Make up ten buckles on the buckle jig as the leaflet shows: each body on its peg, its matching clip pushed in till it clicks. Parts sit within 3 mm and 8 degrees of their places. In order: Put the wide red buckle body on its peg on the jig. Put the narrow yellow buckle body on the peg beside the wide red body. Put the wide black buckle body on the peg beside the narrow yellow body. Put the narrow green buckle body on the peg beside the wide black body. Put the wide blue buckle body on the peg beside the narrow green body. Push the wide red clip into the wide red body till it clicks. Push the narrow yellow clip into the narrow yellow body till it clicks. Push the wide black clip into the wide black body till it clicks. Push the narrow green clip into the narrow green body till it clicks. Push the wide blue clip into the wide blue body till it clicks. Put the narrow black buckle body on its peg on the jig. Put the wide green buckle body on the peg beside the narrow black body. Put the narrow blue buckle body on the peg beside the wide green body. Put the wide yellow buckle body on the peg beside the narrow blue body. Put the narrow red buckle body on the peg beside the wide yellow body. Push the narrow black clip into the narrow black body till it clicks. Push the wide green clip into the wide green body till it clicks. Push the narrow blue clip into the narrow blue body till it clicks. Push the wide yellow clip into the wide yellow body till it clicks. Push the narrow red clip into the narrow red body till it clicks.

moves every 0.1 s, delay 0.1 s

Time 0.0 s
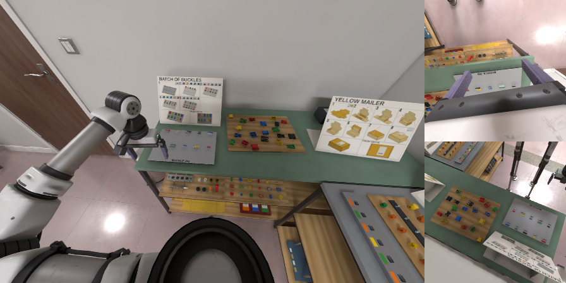C547 R444612334500600501400500498110e412577252

hold
B503498500
B511493500
B522486499
B533478499
B542472499
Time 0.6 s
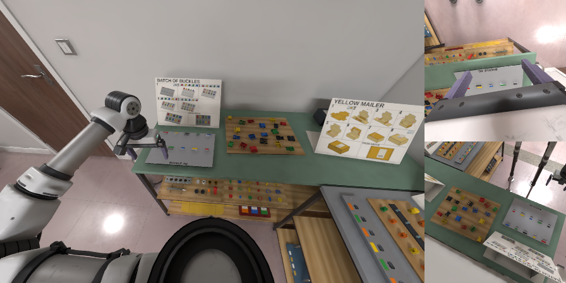C547 R444612334501600501400501498110e413577253

B549467499
B554464499
B556463498
B556463498
B554464499
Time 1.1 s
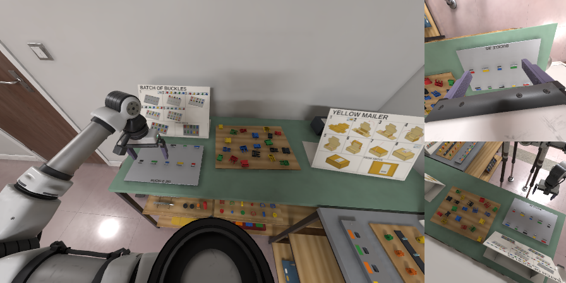C547 R444612334500600501400500498110e412577252

B549467499
B542472499
B534478499
B524484500
B512492500
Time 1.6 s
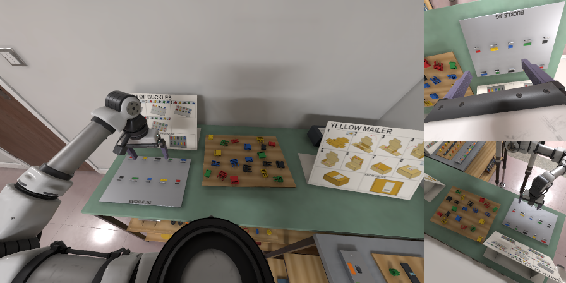C548 R443612334500600501400500498110e412577252

hold
hold
hold
hold
hold
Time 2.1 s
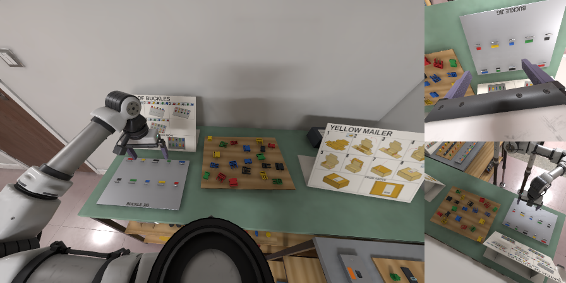C547 R443612334500600501400500498110e412577252

hold
R501500500500500500460
R510503500500500500460e500490499
R522507499500500500460e501483502
R539512498500499500500e501487509
R553516498500499500500e502499522
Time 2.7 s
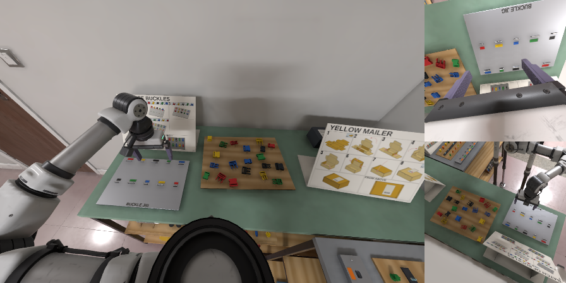C547 R455615334500600501400500497092e413573254

R562518497500499500460e503501530
R565519497500499500465e505502537
R566519497500498500500
R567520497
R566520497500499499500
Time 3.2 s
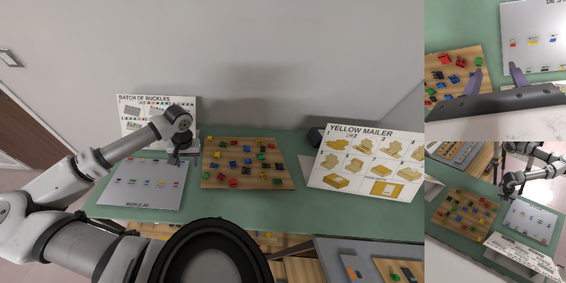C547 R485624333499600500400499495050e416573274

R566520497500499499500
R566519497
R565519497500499500500
R559517497
R550515497500499499500
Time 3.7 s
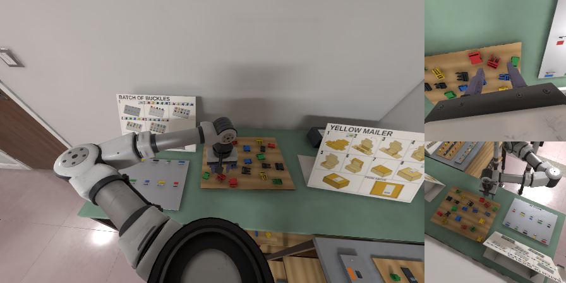C547 R517634331499600500400499493050e432575304

R534510498500499499500
R519506499
R507502500
hold
hold
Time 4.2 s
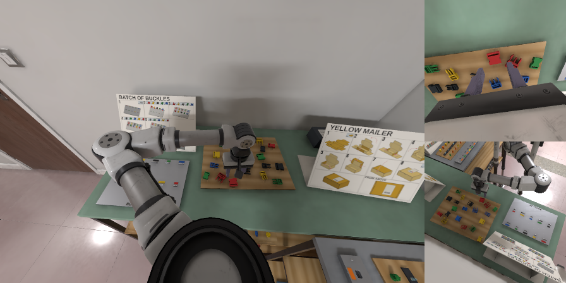C547 R527637330500600500400500492050e439576312

R500500500
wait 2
R501515501e502512502
R502530502
R502539502500501500500
R502537502
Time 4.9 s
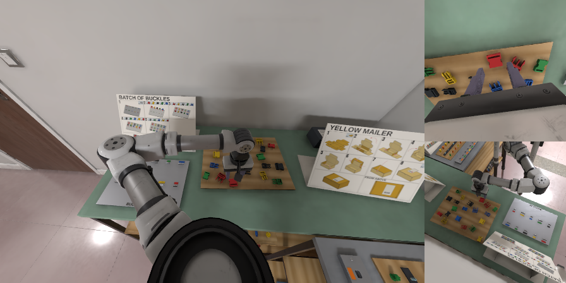C547 R528647331500600500400500493050e439582313

R501529501
R500519501501500500460
R500510500501500500460
R500505500500500500460
hold
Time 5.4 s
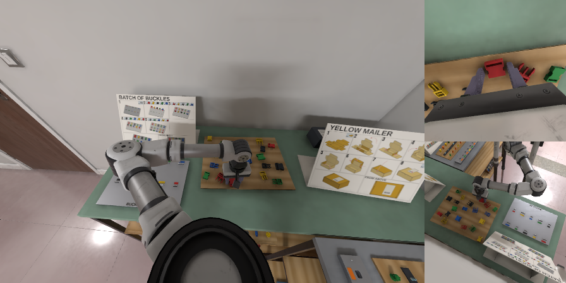C547 R528656331500600500400500493038e440586314

R500500500500500500462
R500500500
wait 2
R500493500
R498484501500499500500
R490477502500494500500
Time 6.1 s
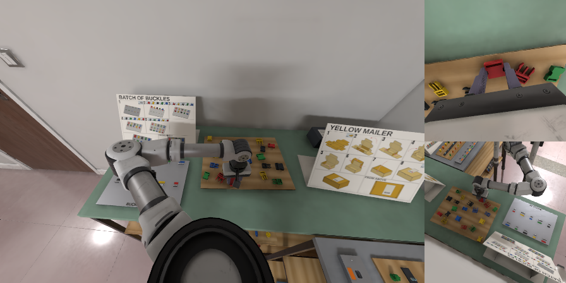C547 R528653332500600500400500493037e440584313

R479476504500486500500
R462480507500476500500e472493469
R448485510500467500500
R439492512500461500500
R436496512500459500500
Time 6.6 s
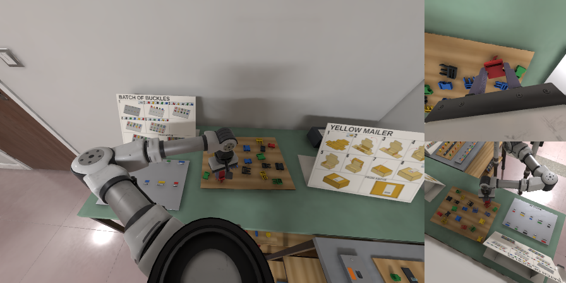C547 R508644336500600500413500450037e426580297

R435500513500459500500
R435500513500459500500e480501454
R435500513500458501500e484501459
R435500512500458501500e488500463
R435501512500459501500e490501466
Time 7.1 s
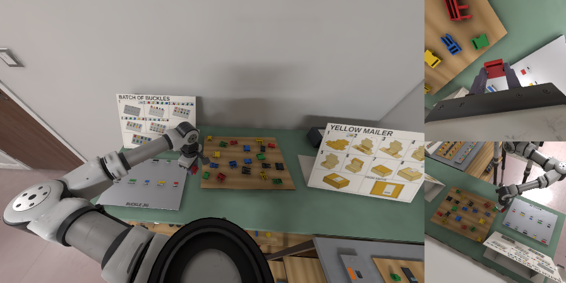C547 R474644342500600500470500405037e416579273

R435500513500459500500
R435500513500459501500
R435500513500459501500
R435500513500459501500
R435500513501459501500
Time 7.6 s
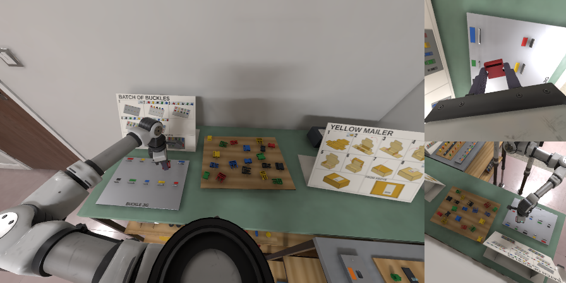C547 R441644348501600499541499409037e413579263

R435501513501459501500
R435501513501459501500
R435501513500459501500
R437502513500459501500
R443502512500463501500
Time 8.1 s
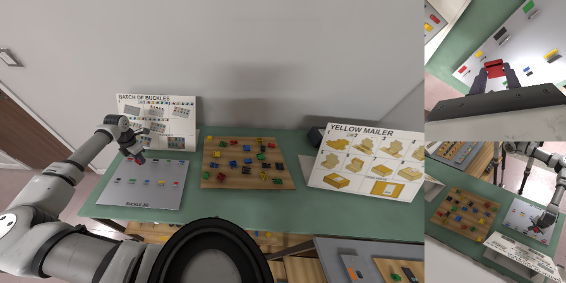C547 R408644355501600500592499460037e414580265

R451502510500469501500e504507516
R467501507500479501500e503504513
R482502504501488501500e502502507
R493501503e500501503
R498499502500499501500
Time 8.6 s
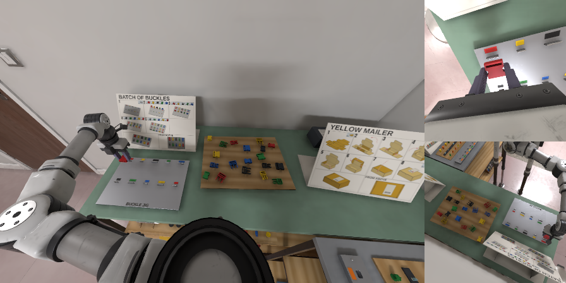C547 R392646358500600500600500494037e415582270

hold
hold
hold
hold
hold
R500510500
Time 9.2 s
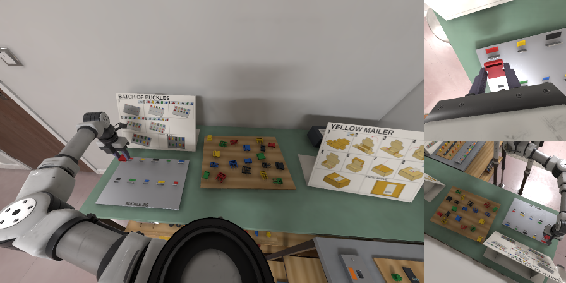C547 R393644358500600500600500493037e415581271

R500519500500501500500
R500520500
R500513501
R500509501
R500509500
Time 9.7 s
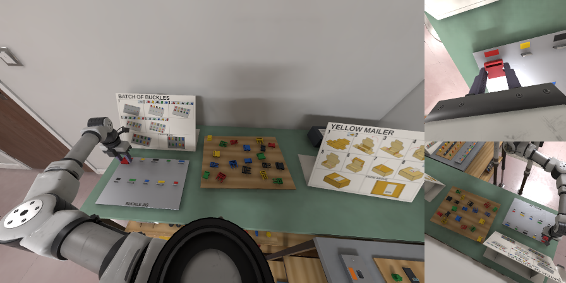C547 R392651358500600500600500493037e415584271

R500508500
R500506500
hold
hold
hold
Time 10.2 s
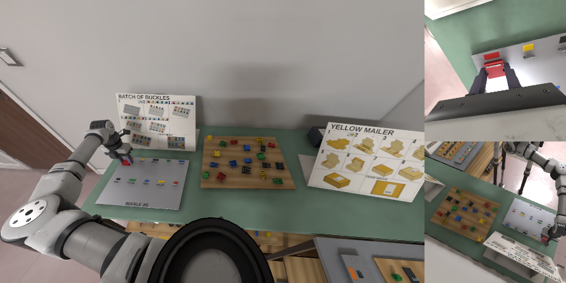C547 R392654358500600500600500493037e415585271

R500501500500500500511
hold
hold
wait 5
R500492500
R502484499500501500500
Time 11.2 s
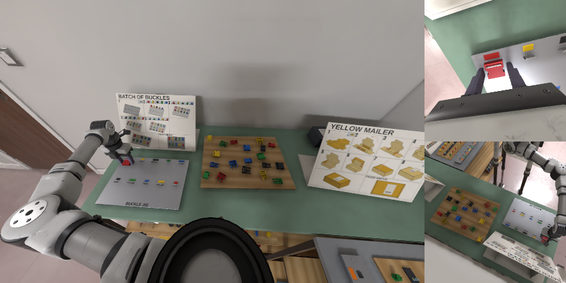C547 R392653358500600500600500493048e415585271

R511478497500506500500
R523478495500514500489
R541482493500525499500
R555487490500534499500
R566493488500540499500
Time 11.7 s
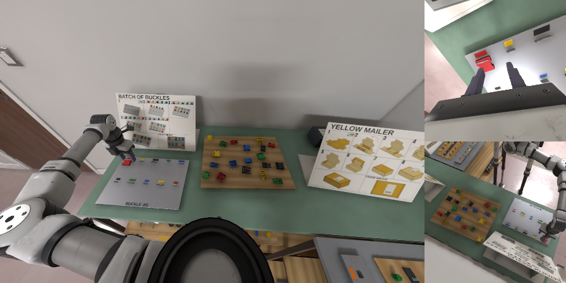C547 R404644356500600500595500468048e414579265

R569497489499542499500
R571500491499543499500
R571501493499543499500e501502507
R572501495499543499500e502504514
R572500498499543499500
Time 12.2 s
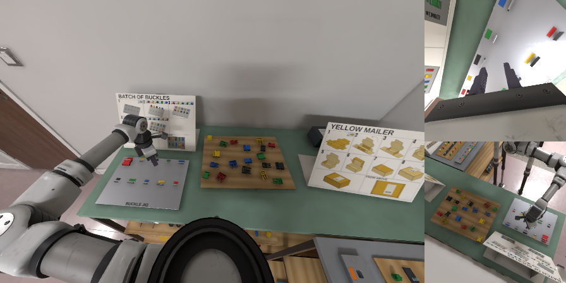C547 R439643351500600500548500412037e414579266

R572500502500543499500
R571500505500543499500
R570500511500542500500
R568500518499542500500
R564501528499543500500
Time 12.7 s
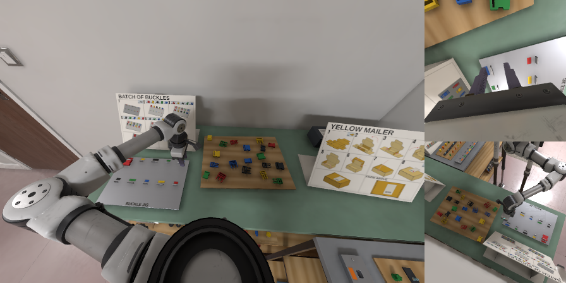C547 R475643354499600500475500403037e421578287

R558501537500543499500
R548502548500542499500e537506555
R537503558500542499500e541506550
R522506565500542500500
R510507568501542500500
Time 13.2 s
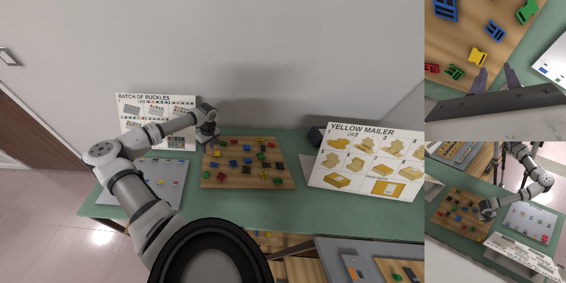C547 R500644377500600499415500447037e440579314

R499509563501538500500
R493508554501532500500
R492507537501522500500
R493505522501513500500
hold
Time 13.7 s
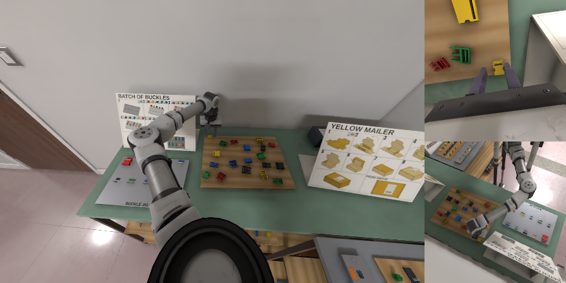C547 R500648402500600499400500500037e455582325

R497501503
hold
hold
hold
R499506501
R498512502
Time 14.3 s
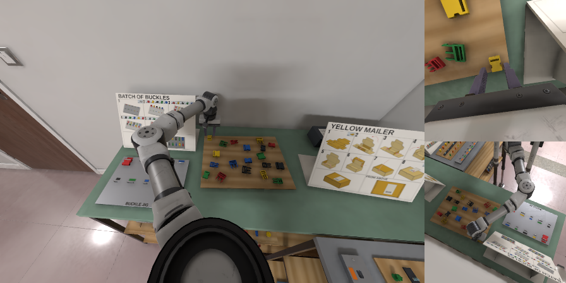C547 R499648404500600500400500502037e455582325

R498516502
R499514500500500500463
R500510500
R500505500
hold
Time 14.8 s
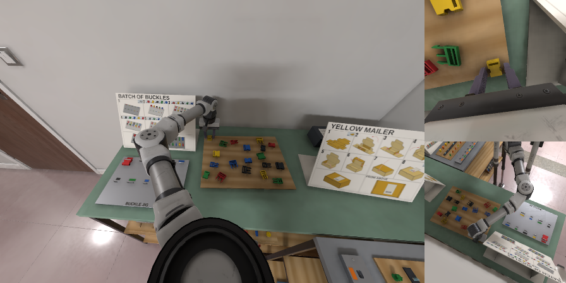C547 R499655404500600500400500502031e456585326

hold
hold
R500493500
R500485498500499500500
R502477491500493500500
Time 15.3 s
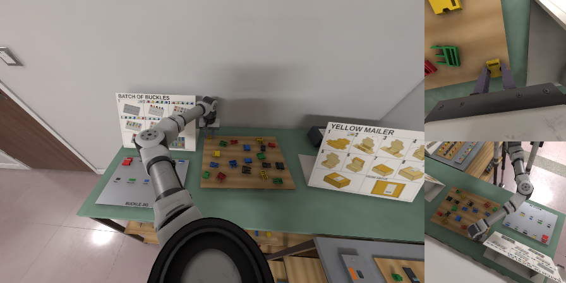C547 R499653404500600500400500502025e455584325

R505476479500485500500
R507479462500473500500
R505485448500462500500
R495492440500455499500
R484497439499453499500
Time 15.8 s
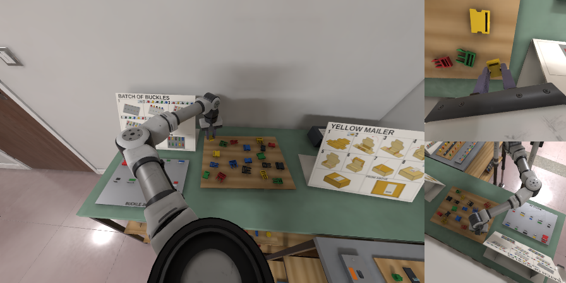C547 R501643387500600501408500460025e442578315

R469499445499452499500
R457500452499452500500
R447501461499452500500e464501449
R442501470499452500500
R438501478500452500500
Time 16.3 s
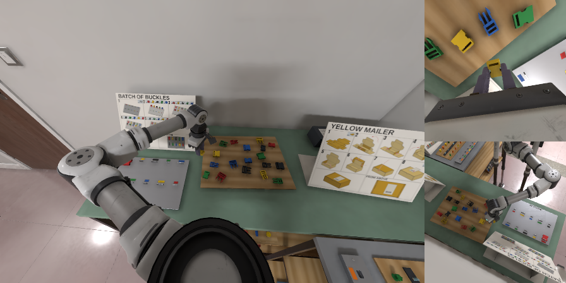C547 R482642363500600500468500405025e423577291

R436500483500453500500
R435500488500453500500
R434500492500452500500
R434501495500452501500
R434502496500453501500e494502477
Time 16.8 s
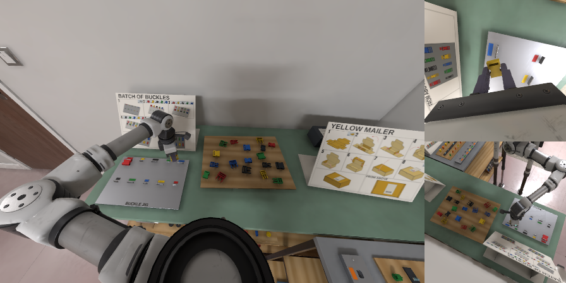C547 R449643356501600500550500414025e415576271

R434504498500453501500e496504483
R435505500500454501500e497507487
R441505502500458501500e498506494
R450505502501464501500e500504499
R467506502501476501500e500502500
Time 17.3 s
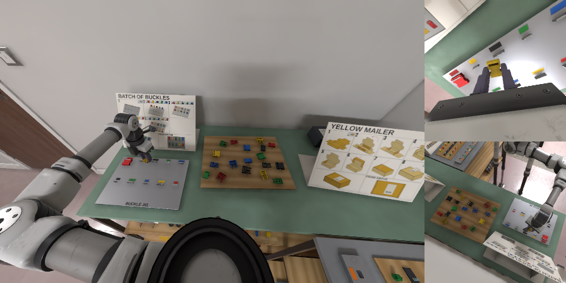C547 R417645356501600500597499475025e414580266

R482504502500487501500
R493501501500495501500
hold
R500500500500500500500
R500500500
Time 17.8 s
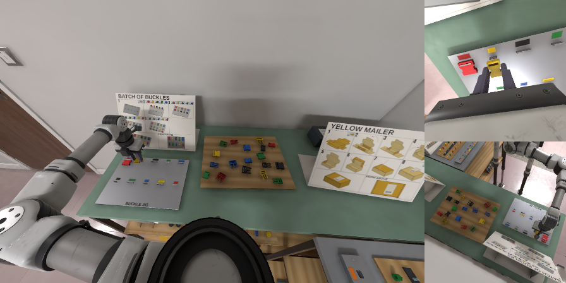C547 R410646356500600500600500493025e414579266

hold
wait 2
R500506501
R500511501
R500512501
R500510501
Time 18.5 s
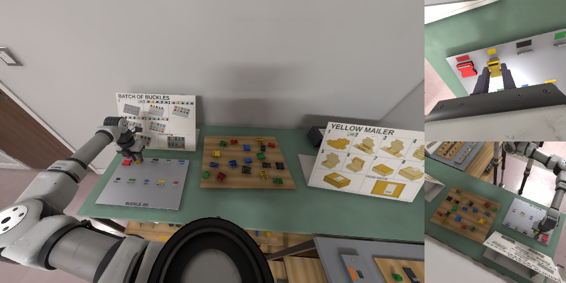C547 R410649356500600500600500493025e414580267

R500509501
R500509500
R500507500
R500506500
hold
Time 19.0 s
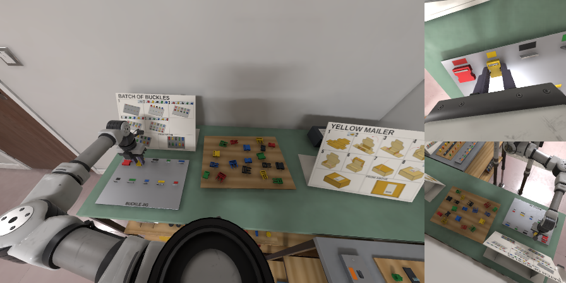C547 R410653357500600500600500493025e414583267

hold
hold
hold
R500501500500500500511
hold
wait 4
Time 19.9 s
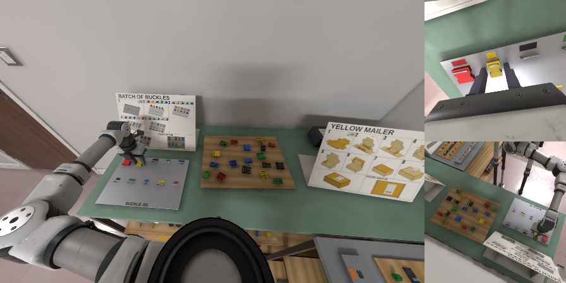C547 R410654357500600500600500493036e414583267

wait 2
R500492500500500500514
R501484500
R510478499500498500500
R522479499500495500500
R539482500500490500500
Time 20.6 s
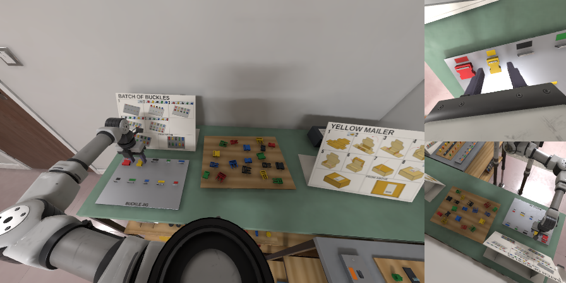C547 R414646356500600500600500496050e414579266

R554487499500487500500
R564493499500485500500
R566497499500484500500
R567499499500483500500
R567500498500483499500
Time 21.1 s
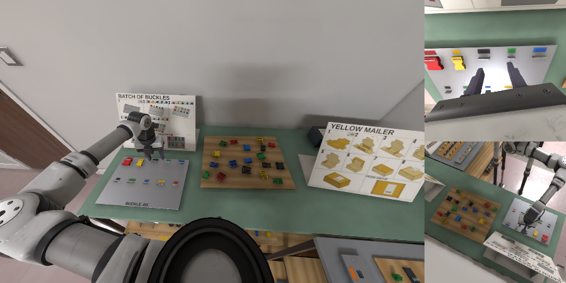C547 R441643356499600500598501519050e415575271

R567501498500484499500e507502524
R567501499500484499500e510504530
R568500499500484500500e513504535
R567499499500483500500e515501536
R567500499500483500500e520501541
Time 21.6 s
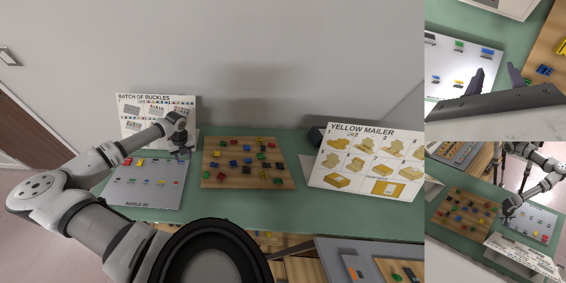C547 R479643355500600500587500549050e421576287

R567500499500484500500
R568499499501484500500
R567501498501484499500
R567500499500483499500
R567500499500483500500
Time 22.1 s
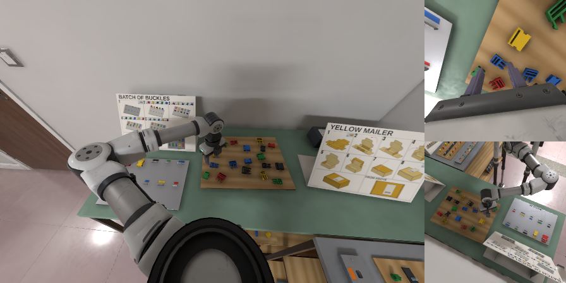C547 R510644354500600500572500569050e435577309

R568500499500484500500
R567500499501484500500
R567500498501484499500
R567500498501484499500
R567502499500484499500
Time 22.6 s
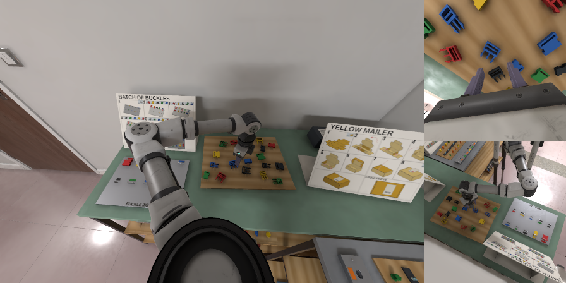C547 R544644354500600500549500587050e461578329

R567503499500483500500
R567506499500483500500
R566507498501484500500e562508516
R559509499501486499500
R550509499501488499500
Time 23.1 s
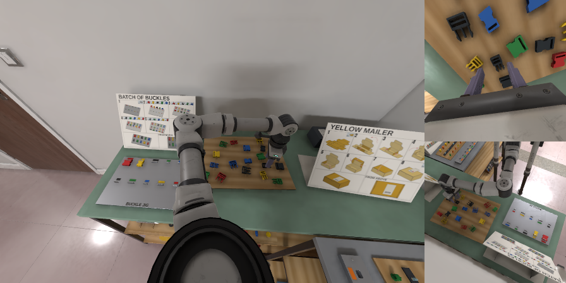C547 R578645353499600500523501597050e492580338

R534506500501492499500
R519505500501495500500
R507502501
hold
R500500500
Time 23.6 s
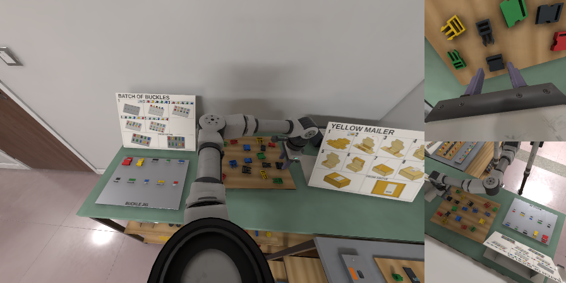C547 R591648353500600500512500599050e502581339

R500500500
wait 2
R499507501500499500500
R499513501500498500500
R499516501
R499514501500499500460
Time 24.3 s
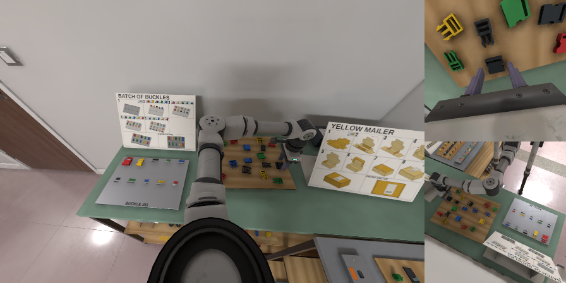C547 R590652353500600500510500599050e502583339

R500510500500500500460
R500505500500500500460
hold
R500500500500500500460
R500500500500500500462
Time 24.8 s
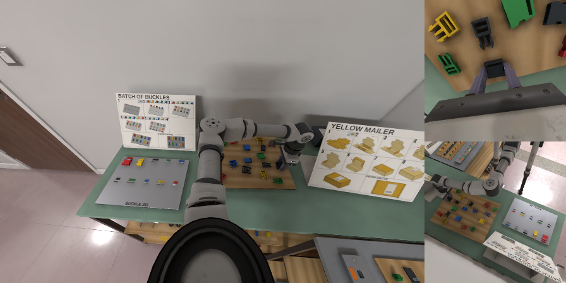C547 R590654353500600500510500600038e502584339

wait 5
R500493500
R498484500
R490477500500503500500
R479476500500506500500
R461480501499510500500
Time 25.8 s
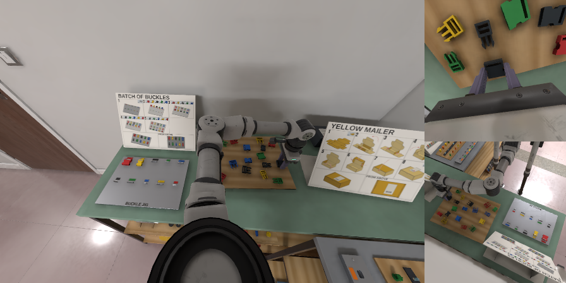C547 R588648353500600501512499599037e497580339

R447486501499514500500
R438492501499517500500
R436496501499518500500
R435499501499518500500
R434500501500518501500e443500476
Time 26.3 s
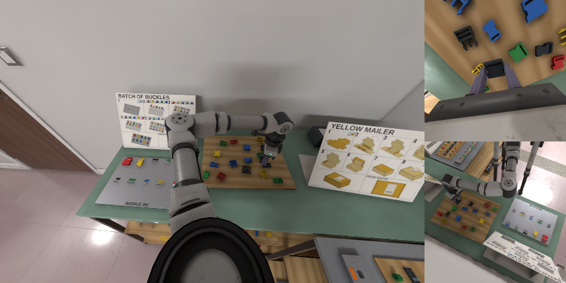C547 R556642354501600500541500591037e469576332

R434500501500518501500
R434500501499517500500
R434501500499517500500
R435501500499518501500
R435500501500518501500
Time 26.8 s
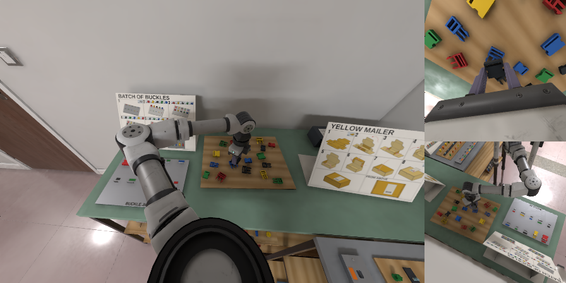C547 R523643354500600500567500574037e442576315

R435500501500518500500e459500456
R434500501500518500500e463501455
R434500501499518500500e469500456
R434499501499518501500e473498457
R435500501500518501500
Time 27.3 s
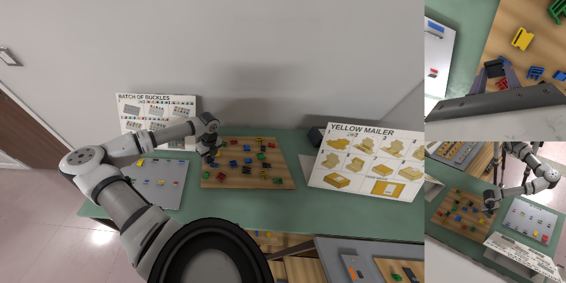C547 R493642354501600500585499552037e424575293

R435499501500518500500
R435501501500518500500
R435502501500518500500
R435502501500518500500
R435504501499518500500
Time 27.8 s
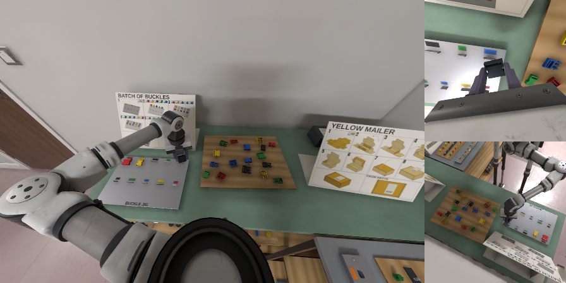C547 R459642355501600500597499523037e416575274

R436505501500517501500
R441506501500516501500
R450506500500514501500
R467505500500510500500
R481503500500505500500
